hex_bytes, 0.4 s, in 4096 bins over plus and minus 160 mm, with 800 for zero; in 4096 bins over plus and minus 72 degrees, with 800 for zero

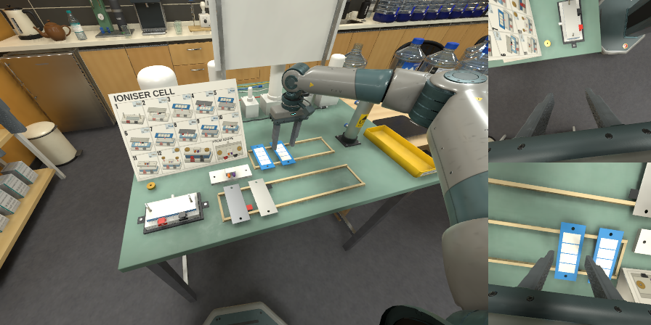R 156 477 572, 0 100 1, -96 0 -28, 65. L -453 219 280, 0 100 0, 28 0 -96, 66. Base. Camera 1334, 0 71 70, 100 0 0

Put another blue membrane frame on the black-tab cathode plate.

7FF7FD9157FE80E8097DE8008008008008008007BE800800800
